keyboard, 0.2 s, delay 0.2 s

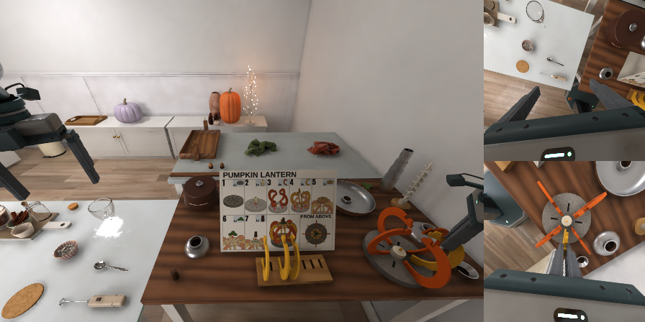R 590 469 270, 0 100 0, 70 0 71, 5. L -443 284 312, 0 100 0, 91 0 41, 128. Base. Camera 636, 0 56 83, 100 0 0

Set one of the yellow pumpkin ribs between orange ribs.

R> f3 x5
